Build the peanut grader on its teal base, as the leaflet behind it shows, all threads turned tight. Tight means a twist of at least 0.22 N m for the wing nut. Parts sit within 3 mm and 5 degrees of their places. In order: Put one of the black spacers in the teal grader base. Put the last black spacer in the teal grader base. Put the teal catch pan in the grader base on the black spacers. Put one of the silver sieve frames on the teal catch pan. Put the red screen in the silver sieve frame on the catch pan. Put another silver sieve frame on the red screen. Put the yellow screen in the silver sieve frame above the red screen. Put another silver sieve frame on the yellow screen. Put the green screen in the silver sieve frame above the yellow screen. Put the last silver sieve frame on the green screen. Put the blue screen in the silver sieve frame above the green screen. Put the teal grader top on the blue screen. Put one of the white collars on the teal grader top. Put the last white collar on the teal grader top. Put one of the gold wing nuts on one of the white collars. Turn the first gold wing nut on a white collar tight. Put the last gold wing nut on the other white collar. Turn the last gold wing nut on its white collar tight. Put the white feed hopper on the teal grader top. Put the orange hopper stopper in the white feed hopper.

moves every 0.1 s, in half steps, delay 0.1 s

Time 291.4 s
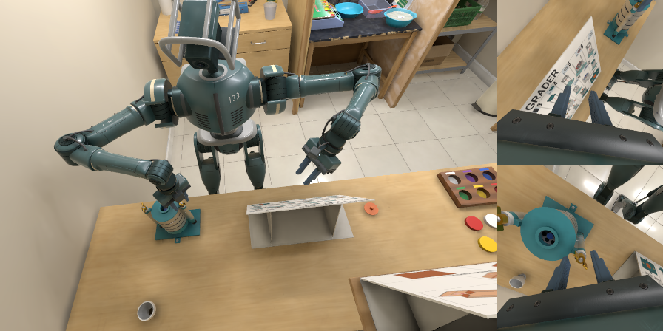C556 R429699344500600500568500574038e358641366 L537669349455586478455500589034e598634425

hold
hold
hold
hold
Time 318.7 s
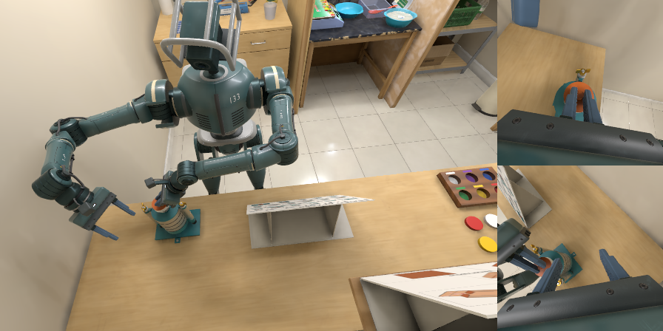C556 R400669314546586481463500407070e341645386 L410689341431572492490501599013e521642359

hold
hold
L500548500
L500550500
hold
L500552500
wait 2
L500554500
hold
L500556500
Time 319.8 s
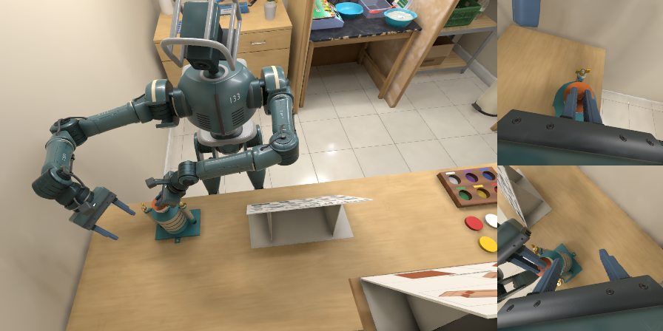C556 R400669314546586481463499407070e341645386 L410689341430571492490501599013e522643359

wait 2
L502530500
L502506500
L502502500
L502500500501500494515
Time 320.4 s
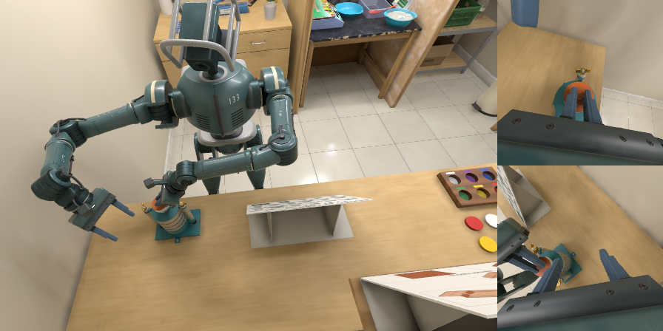C556 R399670313547586481462500407070e341645386 L410689341432573493490500600013e521642359

L502500502500500498500
hold
hold
hold
hold
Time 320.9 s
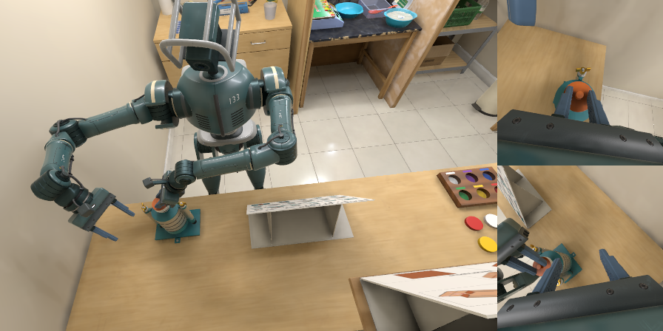C556 R400669313547586481463500407070e342645386 L411689342433574493490500600028e521641359

L500498500
L500488500
L498474502
L499452515
L498432529
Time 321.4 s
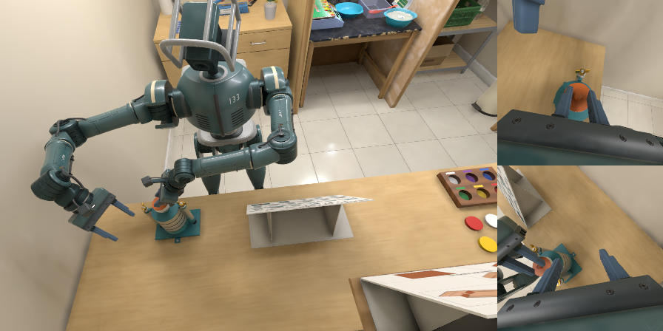C556 R400669313547586481463500407070e341645386 L411686342433574493490500600028e521640360

L496422540
L495424548
L494438544
L495452536
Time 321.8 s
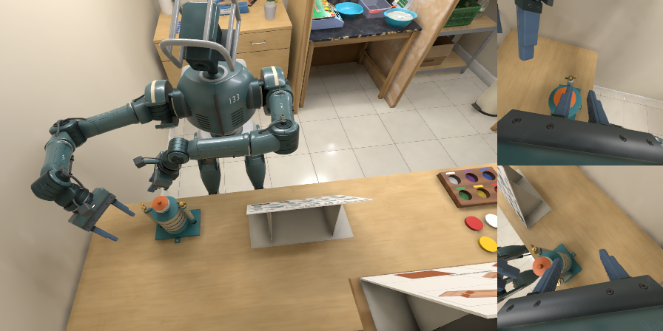C556 R400669313547586481463500407070e341645386 L410670350433574493490501600028e521630362

L497468527
L499480516
hold
hold
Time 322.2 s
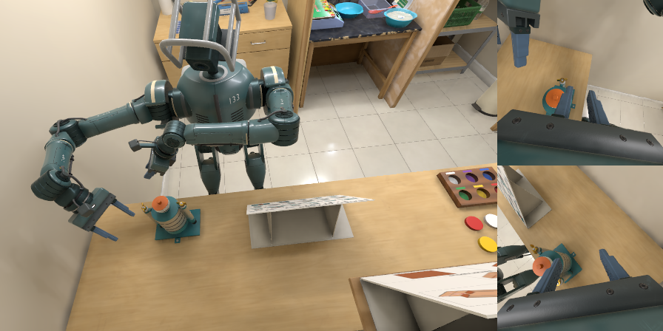C556 R400669313547586481463500407070e341645386 L409662356433574493490501600028e521624364

hold
hold
hold
hold
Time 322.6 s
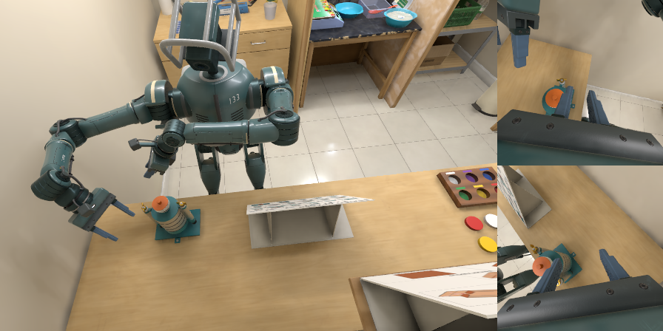C556 R400669313547586481463500407070e341645386 L409661356433574493490500600028e521624364

hold
hold
hold
hold
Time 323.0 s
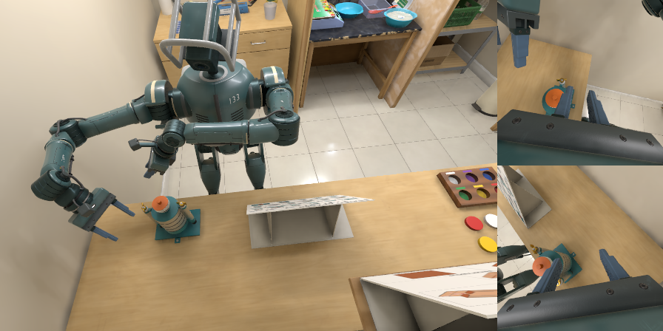C556 R400669313547586481463500407070e341645386 L409661356433574493490500600028e521624364

done
